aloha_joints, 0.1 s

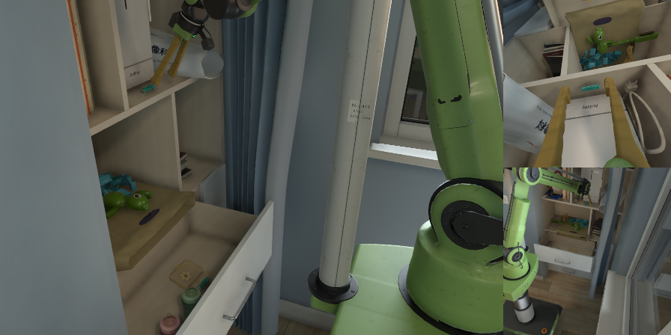R joints -64 24 115 14 61 -30, 363 784 639, 0 53 -85, -100 -1 0, 70. Torso joints 332. Camera -593 135 950, 82 33 -47, 38 -92 1
[-1.123, 0.414, 2.000, 0.253, 1.071, -0.531, 0.73, 0.332]

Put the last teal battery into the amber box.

[-1.142, 0.478, 1.977, 0.250, 1.067, -0.517, 0.73, 0.332]
